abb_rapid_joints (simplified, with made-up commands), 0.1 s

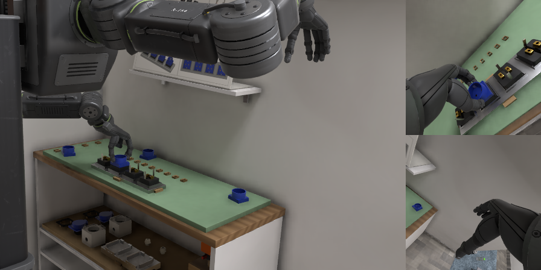R joints -61 81 87 125 85 -81 26, 400 -405 455, 0 0 -100, 100 0 0, 81, tips 13 -10 103, 18 89 104, 3 90 105, -11 90 102, -24 88 86. L joints -8 38 -28 119 4 -62 41, 397 202 73, 1 2 -100, -100 6 0, 35, tips 13 -15 104, 20 -63 105, 5 -63 105, -9 -36 47, -18 -35 43. Torso joints 919. Base. Camera -501 -945 550, 72 64 -26, 68 -73 6
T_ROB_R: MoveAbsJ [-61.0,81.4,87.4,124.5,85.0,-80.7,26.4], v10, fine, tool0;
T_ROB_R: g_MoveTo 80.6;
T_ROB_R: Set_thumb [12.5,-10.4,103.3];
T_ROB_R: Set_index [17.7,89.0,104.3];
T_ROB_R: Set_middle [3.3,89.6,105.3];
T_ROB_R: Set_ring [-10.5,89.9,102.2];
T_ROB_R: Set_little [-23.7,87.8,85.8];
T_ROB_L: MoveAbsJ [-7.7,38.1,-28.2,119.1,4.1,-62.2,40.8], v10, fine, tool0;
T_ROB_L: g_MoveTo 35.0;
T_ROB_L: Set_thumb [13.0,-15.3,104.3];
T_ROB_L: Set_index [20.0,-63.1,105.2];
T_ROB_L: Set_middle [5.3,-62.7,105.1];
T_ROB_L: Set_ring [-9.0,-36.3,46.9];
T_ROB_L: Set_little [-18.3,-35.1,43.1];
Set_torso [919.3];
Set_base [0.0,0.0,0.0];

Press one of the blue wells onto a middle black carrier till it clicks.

T_ROB_R: MoveAbsJ [-61.0,81.6,87.3,124.4,85.0,-80.7,26.4], v10, fine, tool0;
T_ROB_L: MoveAbsJ [-7.7,37.5,-28.6,117.2,3.4,-60.6,40.8], v80, fine, tool0;
T_ROB_L: g_MoveTo 20.0;
T_ROB_L: Set_thumb [13.2,-30.0,101.5];
T_ROB_L: Set_index [19.0,-55.1,104.1];
T_ROB_L: Set_middle [5.3,-55.7,103.2];
T_ROB_L: Set_ring [-9.1,-36.5,46.6];
T_ROB_L: Set_little [-17.8,-34.2,43.2];
Set_base [-0.1,0.1,0.0];
